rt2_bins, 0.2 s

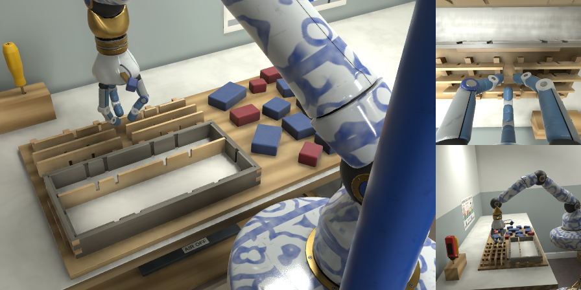R 589 164 897, 0 1 -100, 50 86 0, 20, tips 0 -18 146, 16 9 147, -16 9 147. Base. Camera -208 397 1427, 69 -40 -60, -50 -86 0

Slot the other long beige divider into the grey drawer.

0 154 128 124 128 129 129 218 128 128 128 128 128 128 128 128 128 128 128 128
